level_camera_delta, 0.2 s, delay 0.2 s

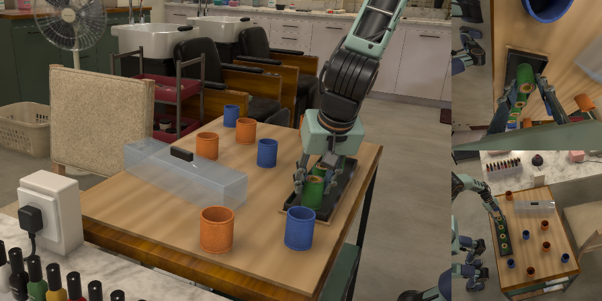R 194 381 780, -2 90 44, -100 0 -5, 43. Base. Camera 443, 2 37 93, 100 -4 0

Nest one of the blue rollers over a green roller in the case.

R500487500500500500509
